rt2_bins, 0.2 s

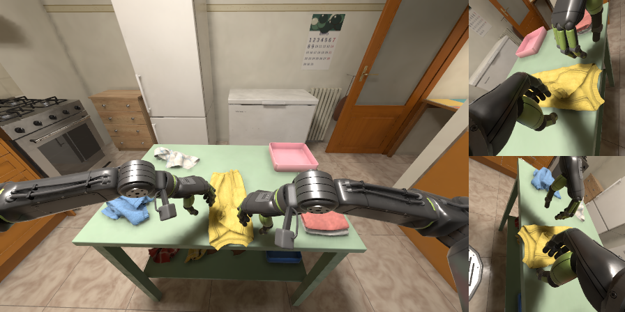R 354 -46 893, 1 0 -100, 53 85 0, 35, tips 15 22 124, 21 71 125, 4 72 125, -12 72 122, -28 74 109. L 413 110 895, 6 -8 -100, -65 76 -10, 35, tips 15 -22 124, 21 -72 125, 4 -72 125, -12 -71 122, -27 -74 110. Base. Camera 109 3 1311, 81 2 -58, 2 -100 0

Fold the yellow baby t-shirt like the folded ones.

0 133 128 117 130 126 103 163 128 128 128 128 128 128 128 128 128 128 128 128 128 128 128 110 121 117 136 132 150 162 128 128 128 128 128 128 128 128 128 128 128 128 128 128 128 128 128 128
